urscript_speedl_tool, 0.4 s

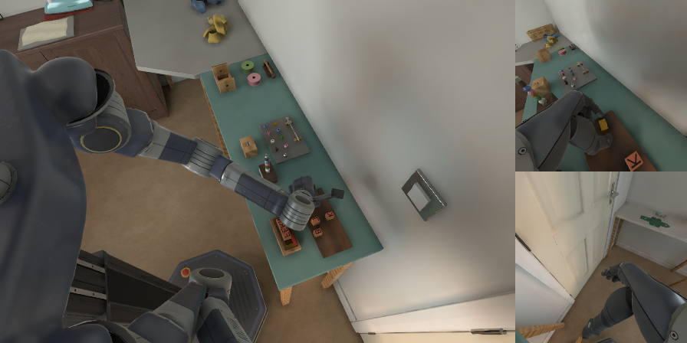R 94 616 -77, 30 87 38, 49 20 -85, 96, tips 15 -12 123, 21 106 124, 4 106 125, -13 107 122, -28 104 102. L 120 826 381, 38 92 6, 15 0 -99, 21, tips 15 -21 124, 15 -72 126, 6 -43 74, -10 -40 66, -22 -39 60. Base. Camera 855, -7 86 50, 100 8 0

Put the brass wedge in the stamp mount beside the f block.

speedl(in_tool([0.000, 0.000, 0.000, 0.00, 0.00, 0.00]), a=5) # right
rq_move(0) # right
set_thumb([0.000, 0.000, 0.000]) # right
set_index([0.000, 0.000, 0.000]) # right
set_middle([0.000, 0.000, 0.000]) # right
set_ring([0.000, 0.000, 0.000]) # right
set_little([0.000, 0.000, 0.000]) # right
speedl(in_tool([0.000, 0.000, 0.000, 0.00, 0.00, 0.00]), a=5) # left
rq_move(222) # left
set_thumb([0.000, -0.012, 0.000]) # left
set_index([0.000, 0.019, -0.002]) # left
set_middle([0.000, 0.000, 0.000]) # left
set_ring([0.000, 0.000, 0.000]) # left
set_little([0.000, 0.000, 0.000]) # left
set_base([0.000, 0.000, 0.000])
